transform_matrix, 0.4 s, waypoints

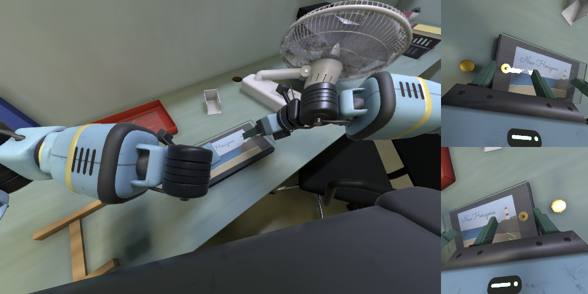R 522 -203 809, 44 35 -82, 30 -92 -24, 76. L 449 4 810, 56 -3 -83, 30 -92 24, 75. Base. Camera 220 -15 1185, 58 -12 -81, -21 -98 0
right matrix: 0.846 0.300 0.441 0.522 0.143 -0.924 0.354 -0.203 0.514 -0.237 -0.825 0.809; gripper: 0.076
left matrix: 0.773 0.301 0.559 0.449 0.383 -0.923 -0.032 0.004 0.506 0.239 -0.829 0.810; gripper: 0.075
base: 0.000 0.000 0.000

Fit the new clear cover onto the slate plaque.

right matrix: 0.848 0.306 0.432 0.523 0.145 -0.919 0.367 -0.209 0.509 -0.248 -0.824 0.811; gripper: 0.075
left matrix: 0.770 0.300 0.563 0.447 0.392 -0.919 -0.048 0.011 0.502 0.258 -0.825 0.811; gripper: 0.074
